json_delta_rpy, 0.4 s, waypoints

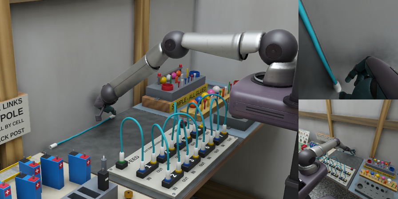R 786 -82 35, -1 -73 -69, 100 -1 0, 11, tips 15 28 124, 16 65 126, 6 43 74, -10 40 66, -21 39 60. Base. Camera -260 1218 714, 51 -79 -35, -83 -55 3

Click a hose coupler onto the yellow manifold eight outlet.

{"arm": {"position": {"x": 1.6, "y": -2.7, "z": -24.2}, "rotation": {"roll": -0.1, "pitch": -0.1, "yaw": 0.0}, "thumb": {"thumb_x": -0.1, "thumb_y": 0.1, "thumb_z": 0.0}, "index": {"index_x": -0.1, "index_y": -1.1, "index_z": -0.2}, "middle": {"middle_x": -0.1, "middle_y": 0.1, "middle_z": 0.2}, "ring": {"ring_x": 0.0, "ring_y": 0.0, "ring_z": 0.1}, "little": {"little_x": 0.6, "little_y": 0.3, "little_z": -0.5}}, "base": {"forward": -0.2, "left": 0.0, "turn_left": 0.0}}
